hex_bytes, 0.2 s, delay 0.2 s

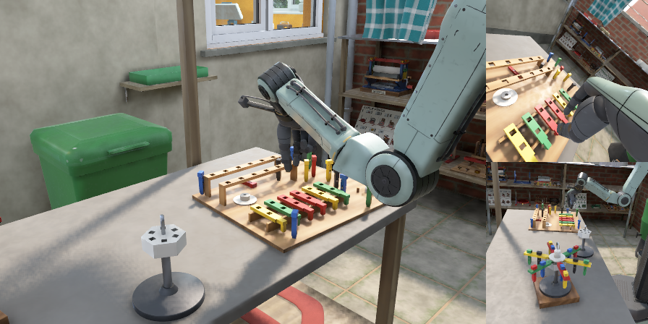R 124 401 1088, -1 100 0, 56 0 83, 11, tips 20 34 149, 21 77 150, 8 53 90, -14 48 80. Base. Camera 582, -1 34 94, 100 2 0

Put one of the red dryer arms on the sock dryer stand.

76686791B8057E7911E66800800800800800800800800800800800800800800800
